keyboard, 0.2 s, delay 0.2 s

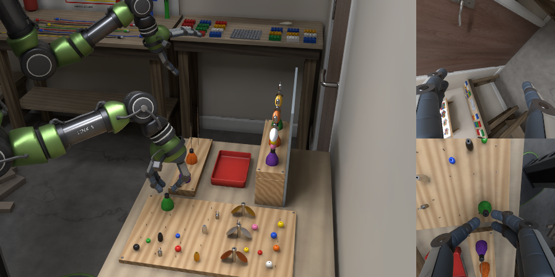R -113 759 973, -7 100 1, -98 -7 19, 18, tips 0 -18 145, 12 18 146, -12 17 147. L -81 600 1487, 76 56 33, -52 83 -22, 126, tips 0 75 145, 12 -74 147, -12 -74 147. Base. Camera 826, -1 53 85, 100 1 0

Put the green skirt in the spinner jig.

R> f4 x1
